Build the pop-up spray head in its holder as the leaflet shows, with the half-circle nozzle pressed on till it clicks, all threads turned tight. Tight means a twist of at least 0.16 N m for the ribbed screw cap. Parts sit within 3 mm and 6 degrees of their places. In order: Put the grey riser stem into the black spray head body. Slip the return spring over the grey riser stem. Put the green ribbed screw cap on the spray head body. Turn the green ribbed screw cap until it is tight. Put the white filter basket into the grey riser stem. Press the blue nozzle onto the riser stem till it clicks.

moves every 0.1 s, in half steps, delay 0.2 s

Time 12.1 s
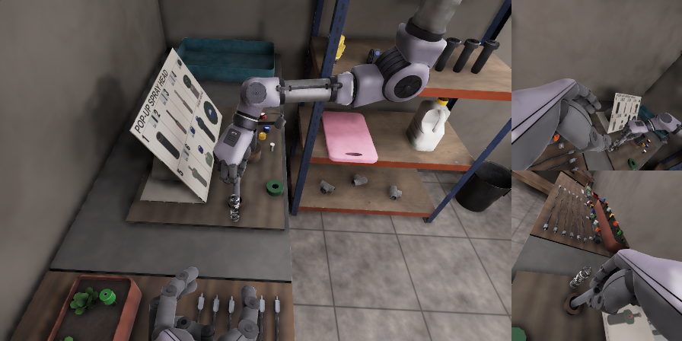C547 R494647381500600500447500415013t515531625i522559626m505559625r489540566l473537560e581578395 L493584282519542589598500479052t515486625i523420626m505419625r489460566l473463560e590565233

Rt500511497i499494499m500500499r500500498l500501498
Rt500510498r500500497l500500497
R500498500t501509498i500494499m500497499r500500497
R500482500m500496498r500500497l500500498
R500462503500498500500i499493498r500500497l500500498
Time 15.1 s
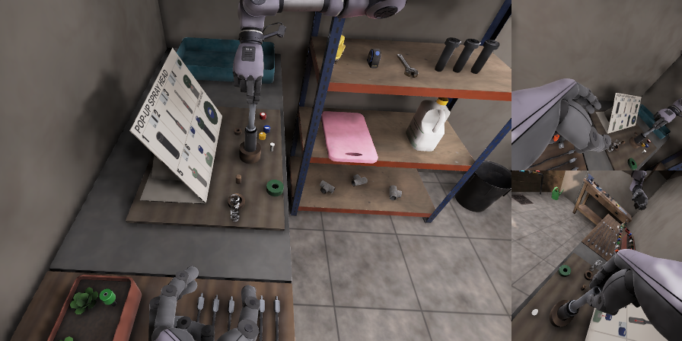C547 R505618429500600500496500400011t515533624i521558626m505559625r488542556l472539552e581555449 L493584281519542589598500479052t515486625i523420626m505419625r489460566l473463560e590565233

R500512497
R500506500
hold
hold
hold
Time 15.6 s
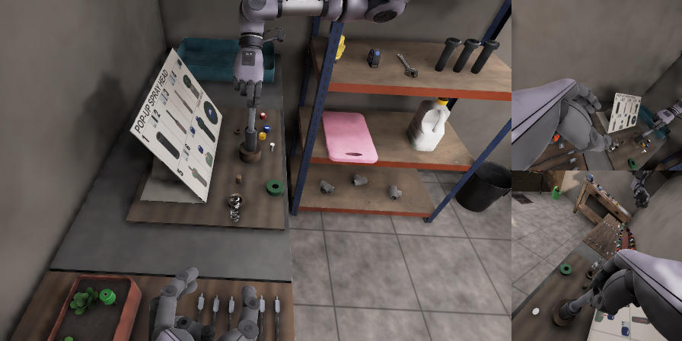C547 R505620429500600500496500400010t515533624i521557626m505559625r488543555l472540551e581556447 L493584282519542589598500479052t515486625i523420626m505419625r489460566l473463560e590565233

R500518500
R499538501
R497556500
R497562503
R497568503
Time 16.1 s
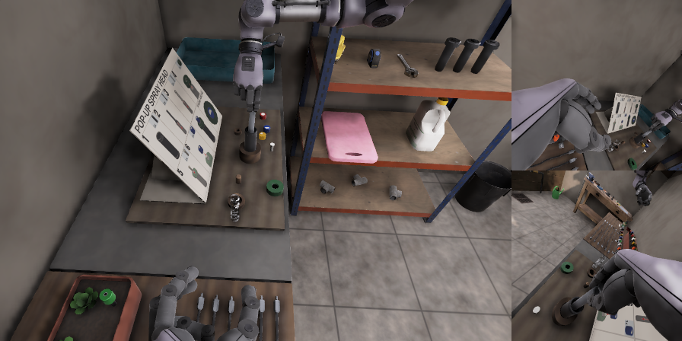C547 R504627430500600500496500400010t515533624i521557626m505559625r488543555l472540551e579560443 L493584282519542589598500479052t515486625i523420626m505419625r489460566l473463560e590565233

R497564503
R497554503
R499538501
R499520501
hold
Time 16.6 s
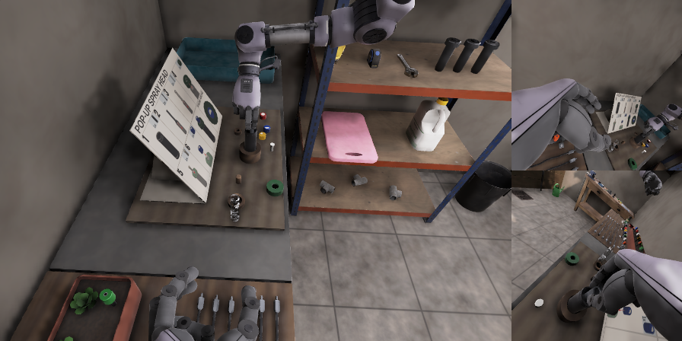C547 R504642430500600500496500400010t515533624i521557626m505559625r488543555l472540551e573565434 L493584282519542589598500479052t515486625i523420626m505419625r489460566l473463560e590565233

hold
hold
R500500500t502508498i499493498m500497499
R500502500t501503499i500498499m500499499
Rt499500500i500501500m500501500
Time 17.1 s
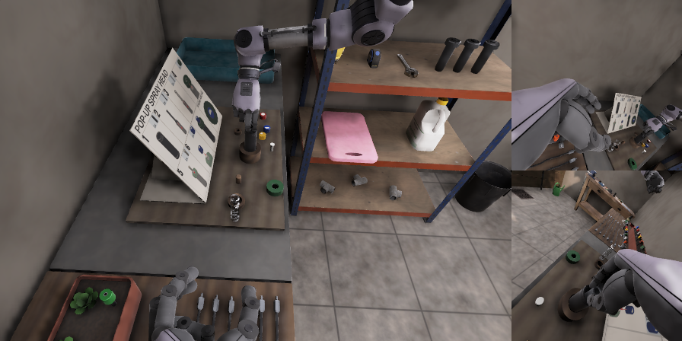C547 R504643430500600500496500400011t515532624i521557626m505559625r488543555l472540551e572565434 L493584282519542589598500479052t515486625i523420626m505419625r489460566l473463560e590565233

R500498500t499500500
R500496500t500499500i500501500m500501500
R500494500m500501500
R500482500t500497500i500503500m500503500
R500468497t500494500i501508500m500507500r500499503l500499502
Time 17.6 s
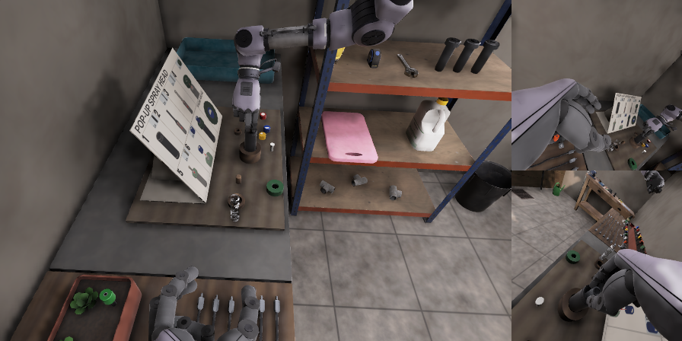C547 R504643430500600500496500400015t515530625i522559626m505560625r488543555l472540551e572565434 L493584282519542589598500479052t515486625i523420626m505419625r489460566l473463560e590565233

R497460477t500492500i501511500m500509500r500498506l500499504
R493464450t500491500i501511500m500510500r500498508l500499504
R489480424t500495499r500499506l500499505
R489498409t500498500r500499504l500499504
R488510400l500499504
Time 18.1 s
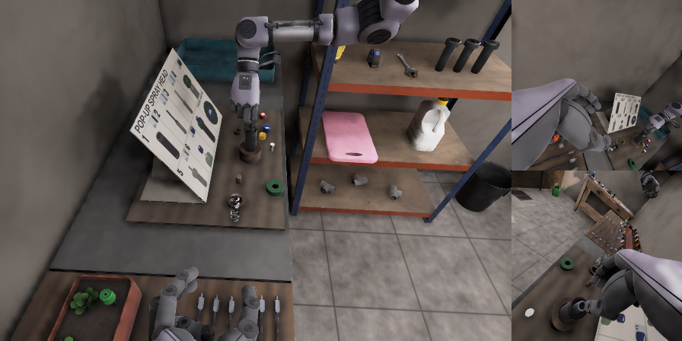C547 R502635421500600500496500400037t515520624i523573626m505572625r489541563l473539556e576566433 L493584282519542589598500479052t515486625i523420626m505419625r489460566l473463560e590565233

R488516402
R486518401r500500501
R485518402
R486520401
R488520405
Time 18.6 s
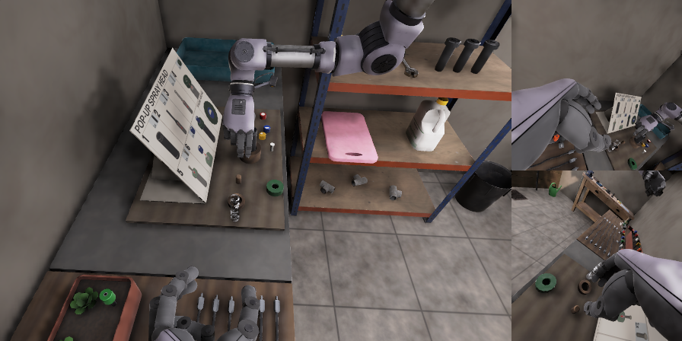C547 R498638395500600500496500400039t515520625i523574626m505573625r489540566l473538559e574575410 L493584282519542589598500479052t515486625i523420626m505419625r489460566l473463560e590565233

R488518408
R488516414
R490514433
R493510453
R497504475
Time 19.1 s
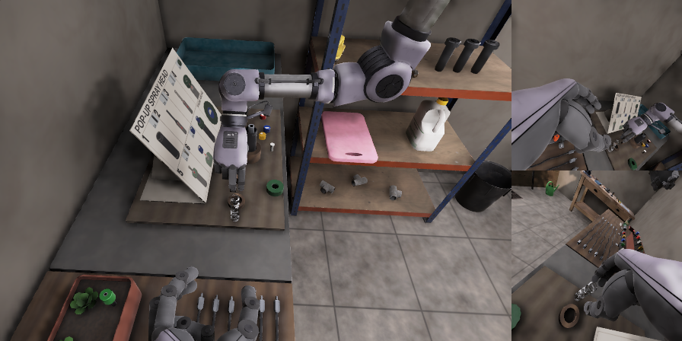C547 R495643372500600500496500400039t515520625i523574626m505573625r489540566l473538559e570577390 L493584281519542589598500479052t515486625i523420626m505419625r489460566l473463560e590565233

R500500492
R500500500
hold
hold
R499512499
R496524496
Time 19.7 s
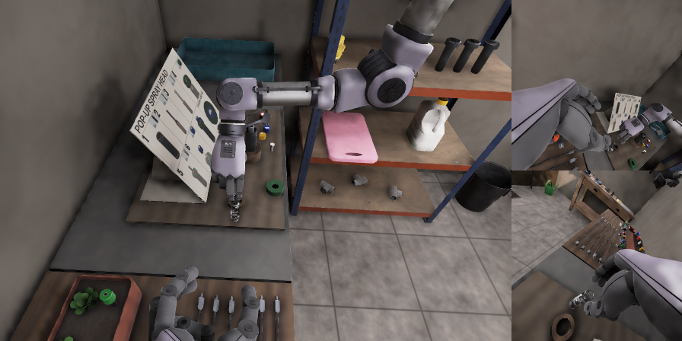C547 R494644369500600500496500400039t515520625i523574626m505573625r489540566l473538559e569576387 L493584282519542589598500479052t515486625i523420626m505419625r489460566l473463560e590565233

R496530493
R496530496
R499530499
R500526500
R500514500
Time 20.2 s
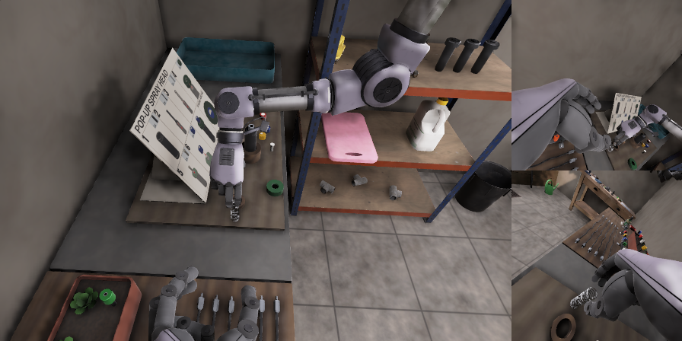C547 R494651368500600500496500400039t515520625i523574626m505573625r489540566l473538559e566576386 L493584282519542589598500479052t515486625i523420626m505419625r489460566l473463560e590565233

hold
R500500500
hold
Rt500503500i500496500m500498500
Rt500506500i499493500m500495500
Ri499493499
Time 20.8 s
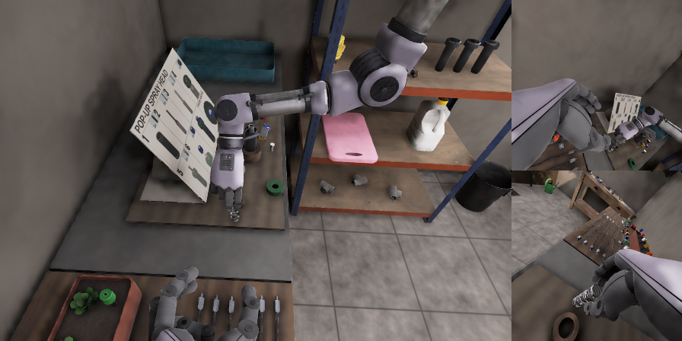C547 R494653368500600500496500400037t515521625i523573626m505573625r489540566l473538559e565575386 L493584282519542589598500479052t515486625i523420626m505419625r489460566l473463560e590565233

Rt500506499i499493499m500495500
Rt500505500i499494500m500495500
Rt500504500m500495500
Rt500504500i500495500m500495500
Rt500499500i500499500m500495500
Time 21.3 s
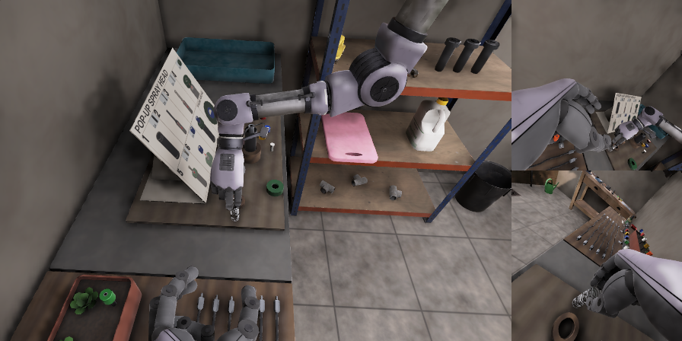C547 R494653368500600500496500400020t515529625i522563626m505565625r489540566l473538559e565576386 L493584282519542589598500479052t515486625i523420626m505419625r489460566l473463560e590565233

Rt500505499i500497499m500499499
Rt501512497i500495498m500497498r500500498l500500498
Rt502518494i499492497m500495497r500500497
Rt502516495m500494497r500500497l500500497
R499498499i499491497m500492497r500500497
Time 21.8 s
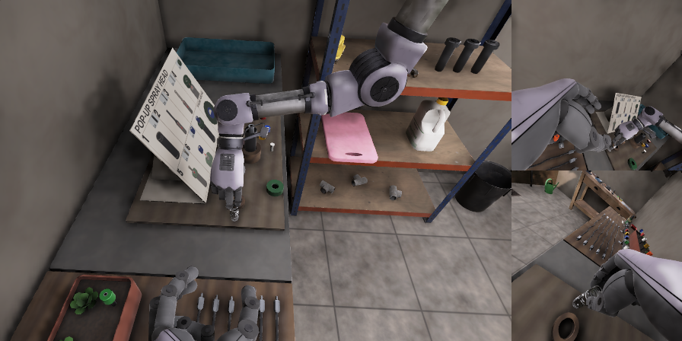C547 R494653368500600500496500400017t515530624i522561625m505564625r489540564l473538558e565576386 L493584282519542589598500479052t515486625i523420626m505419625r489460566l473463560e590565233

R499484499r500500497l500500498
R500468500t501512497i499493498m500493498r500500497l500500498
R501448507t501510497i500495498m500495498r500500497l500500498
R503436517r500501497l500501498
R507434544t501511497m500494498l500501498
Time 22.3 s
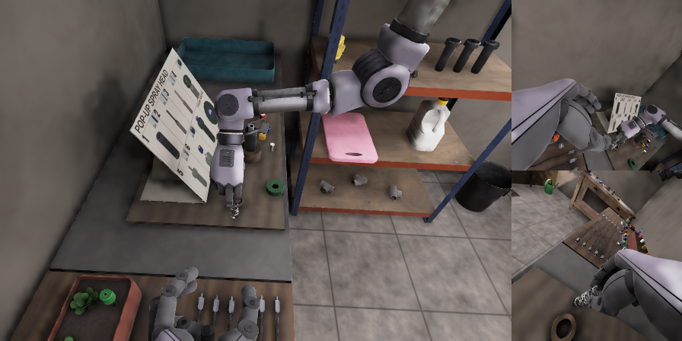C547 R494649368500600500496500400016t515531624i522560625m505563625r489540560l473538555e566576386 L493584282519542589598500479052t515486625i523420626m505419625r489460566l473463560e590565233

R510442569t501513497i499494499r500501498l500501498
R511452585t501515496i499493498m500493497r500501499l500501498
R512458586i499492498m500492497r500501499
R514462591r500502499l500501499
R512464592
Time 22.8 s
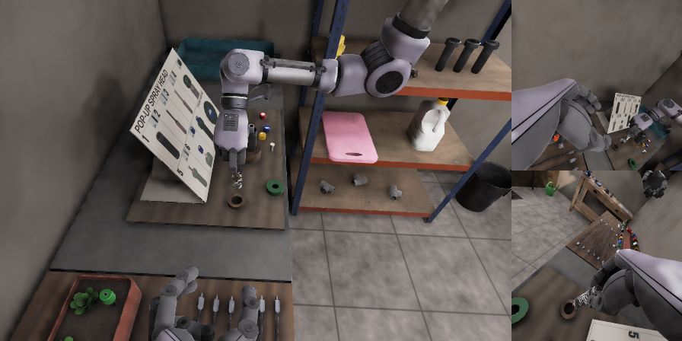C547 R496632385500600500496500400016t515531624i522560625m505564625r488542556l472540551e573576402 L493584281519542589598500479052t515486625i523420626m505419625r489460566l473463560e589565233

R512464592t501512496i499494498m500493497
R514466588t501511497m500494498
R514468588t501510497i500495498
R512470581
R510474569
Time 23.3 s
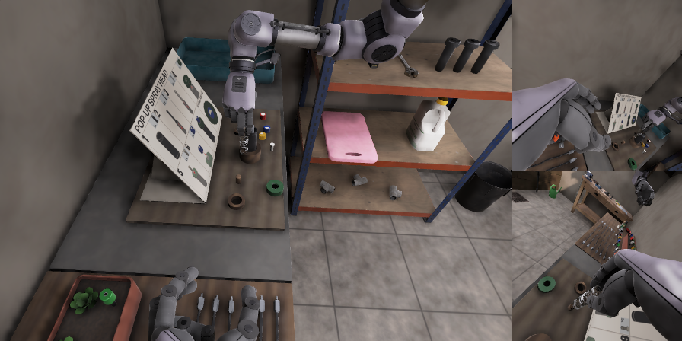C547 R500622409500600500496500400016t515531624i522560625m505564625r488543556l472540551e578568429 L493584282519542589598500479052t515486625i523420626m505419625r489460566l473463560e590565233

R508480554
R504488530
R501496513
R501500504
hold
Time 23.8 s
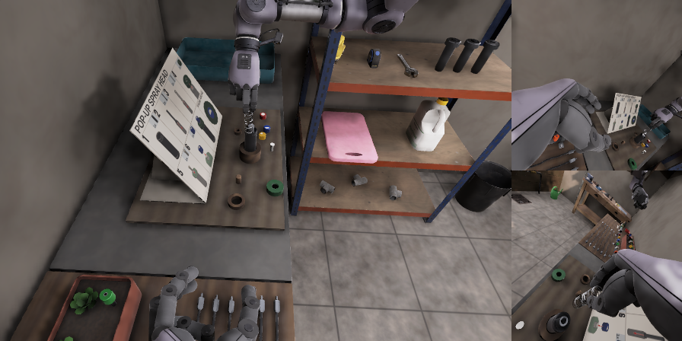C547 R502618421500600500496500400016t515531624i522560625m505563625r488543556l472540551e579560442 L493584282519542589598500479052t515486625i523420626m505419625r489460566l473463560e590565233

hold
R500500500
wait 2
R503500514
R506500528
R507500538
R505502537
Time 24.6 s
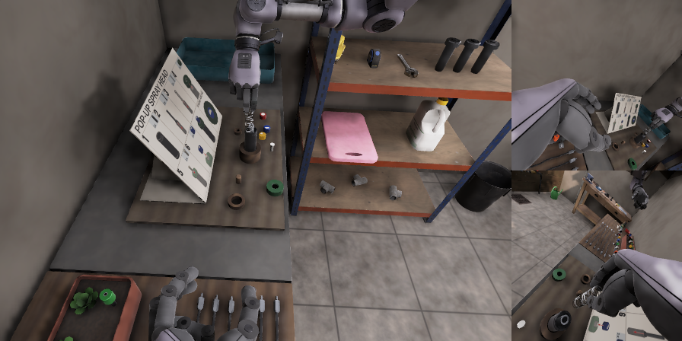C547 R503618423500600500496500400016t515531624i522560625m505563625r488543556l472540551e580559444 L493584281519542589598500479052t515486625i523420626m505419625r489460566l473463560e590565233

R504508530
R503512517
R501512507
R500512503
R500512500
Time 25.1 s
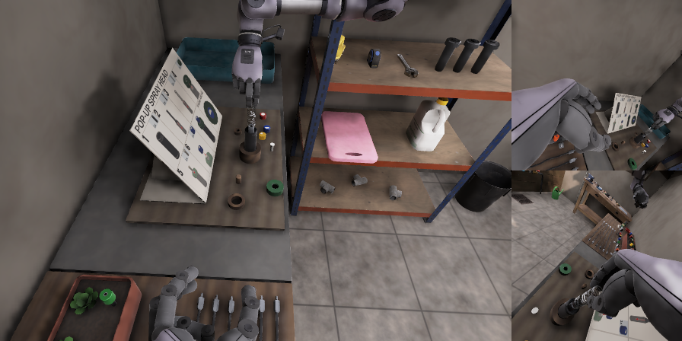C547 R504620430500600500496500400016t515531624i522560625m505563625r488543556l472540551e580556447 L493584282519542589598500479052t515486625i523420626m505419625r489460566l473463560e590565233

R500510500
R500506500
hold
hold
R500524500
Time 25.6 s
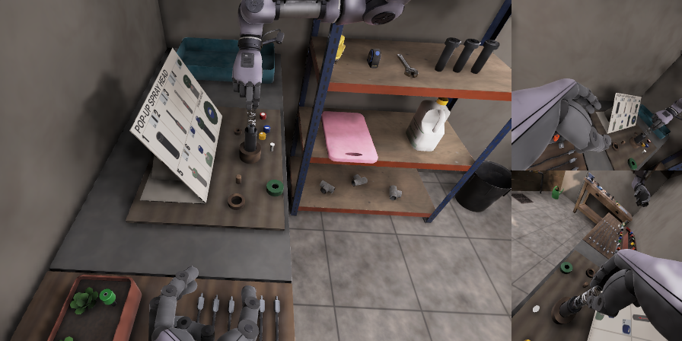C547 R504622430500600500496500400016t515531624i522560625m505563625r488543556l472540551e580557446 L493584282519542589598500479052t515486625i523420626m505419625r489460566l473463560e590565233

R500552500
R499572499
R497576500t502512497m500493497
R500570500t502514496i500494498m500492496
R500554500t502515495i499493498
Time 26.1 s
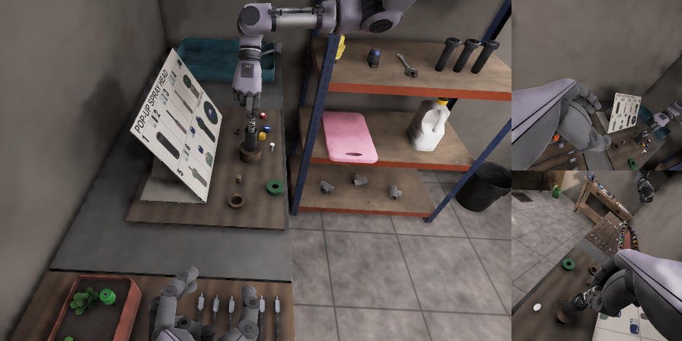C547 R504633430500600500496500400016t515531624i522560625m505563625r488543556l472540551e575563438 L493584282519542589598500479052t515486625i523420626m505419625r489460566l473463560e590565233

R499530501
R500510500
Rt500512497i500494499m500493498
Rt500510498i500495499m500494498
Rt500507498i500496498m500495498
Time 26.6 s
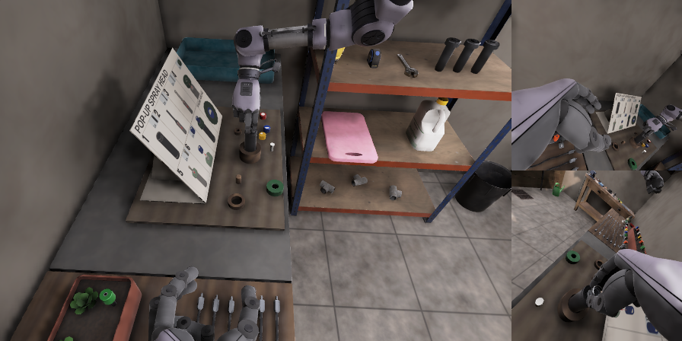C547 R504643430500600500496500400016t516531624i522560625m505563625r488543556l472540551e572565434 L493584282519542589598500479052t515486625i523420626m505419625r489460566l473463560e590565233

Rt500503499i500499499m500498499
R500502500t501500500i500501500m500500499
Rm500501500
R500498500t500500499i500501500m500501500
Rt500500499i500501500m500501500
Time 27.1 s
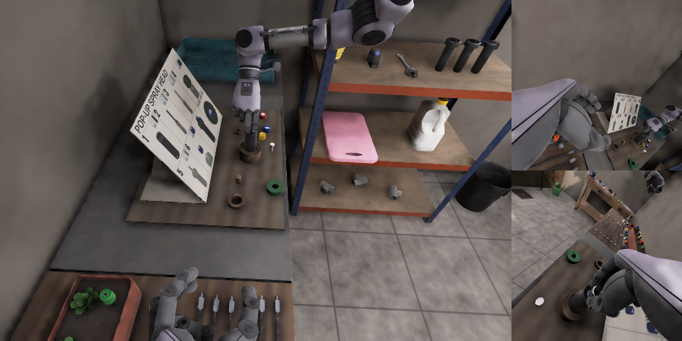C547 R504643430500600500496500400019t515529624i522561625m505564625r488543556l472540551e572565434 L493584282519542589598500479052t515486625i523420626m505419625r489460566l473463560e590565233

R500494500t500498500i500503500m500503500
R500482500t500493500i501508500m500507500r500499503l500499502
R503470497t500490500i501512500m500510500r500497506l500499504
R513464482500496500500t500489500i501513500m500511500r500497507l500499504
R523470461500494500500t500489500i501512500m500511500r500499506l500499505
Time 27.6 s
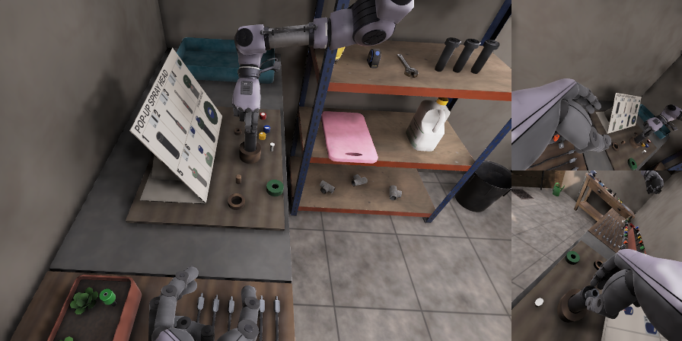C547 R504640430500600500496500400029t516525624i522567625m505570625r488542557l472540552e574564436 L493584281519542589598500479052t515486625i523420626m505419625r489460566l473463560e590565233

R534494438500490500500t499489501i501511500m500511501r500500504l500499504
R543522424499486499500i501508500l500499503
R544538420499484499500m500503500l500499502
R543544421500484500500r500500501
R540550427500484500500
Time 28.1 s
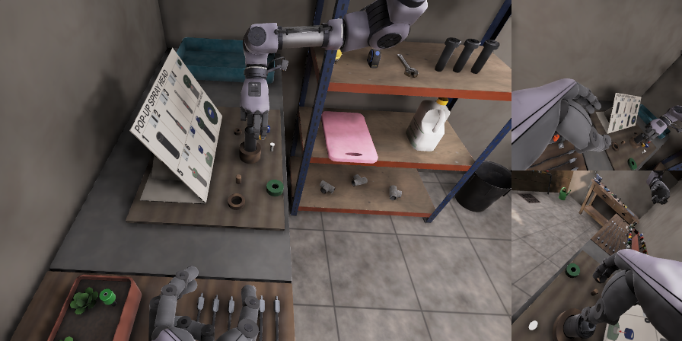C547 R512639416500600500505500400062t515509625i524585626m505586626r489540565l473538559e584569428 L493584282519542589598500479052t515486625i523420626m505419625r489460566l473463560e589565233

R538558431500484500500
R531564444500486500500
R526566458500488500500
R514558475500492500500
R507546487500494500500
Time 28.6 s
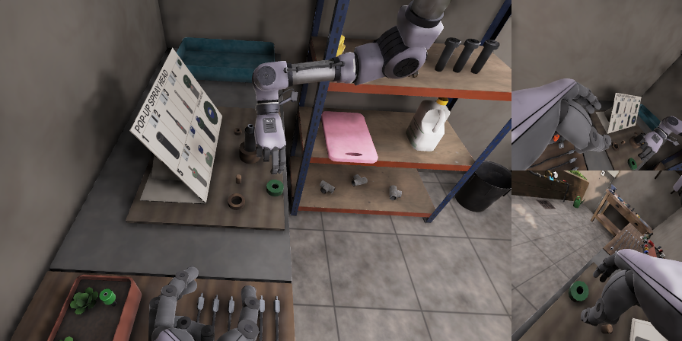C547 R521654398500600500519500402063t515508625i524586625m505586625r489540566l473537560e586576410 L493584281519542589598500479052t515486625i523420626m505419625r489460566l473463560e590565233

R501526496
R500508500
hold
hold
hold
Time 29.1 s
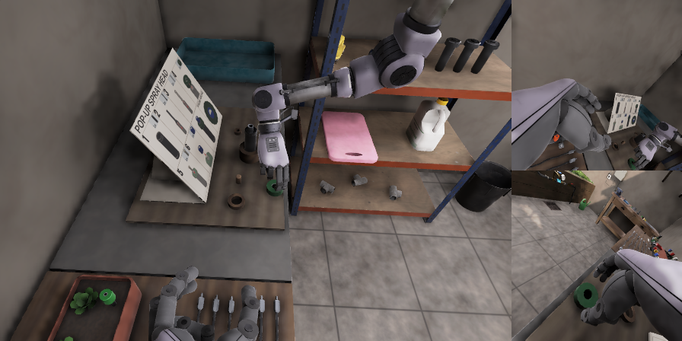C547 R523662396500600500522500403063t515508625i524586625m505586625r489540566l473537560e583576407 L493584282519542589598500479052t515486625i523420626m505419625r489460566l473463560e590565233

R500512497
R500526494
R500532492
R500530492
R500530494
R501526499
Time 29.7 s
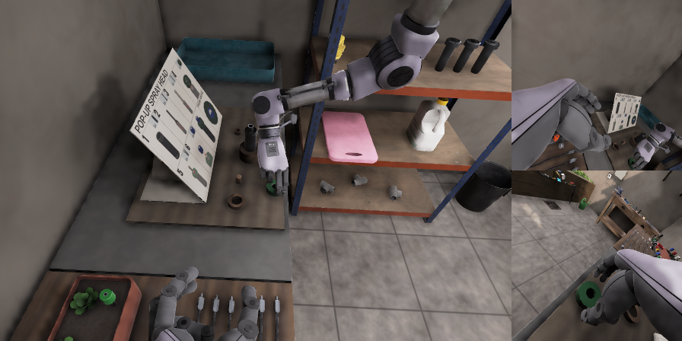C547 R523667395500600500522500403063t515508625i524586625m505586625r489540566l473537560e579577404 L493584282519542589598500479052t515486625i523420626m505419625r489460566l473463560e590565233

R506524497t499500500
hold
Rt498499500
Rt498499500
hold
